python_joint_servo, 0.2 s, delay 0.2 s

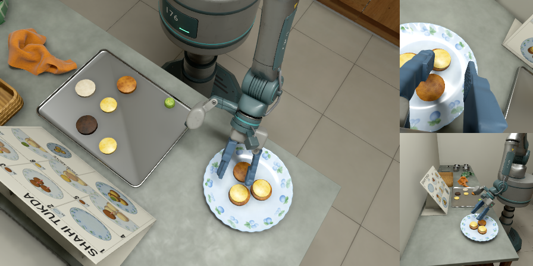R joints -53 49 117 -130 33 -24, 473 424 893, 66 19 -72, 37 -92 9, 58. Torso joints 262. Camera 761 487 1745, -36 -19 -91, -63 77 8
arm.servo_j([-0.933, 0.849, 2.034, -2.269, 0.575, -0.418])
arm.gripper.move(0.058)
torso.move(0.262)

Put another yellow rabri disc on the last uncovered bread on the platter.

arm.servo_j([-0.778, 0.814, 2.135, -2.352, 0.622, -0.334])
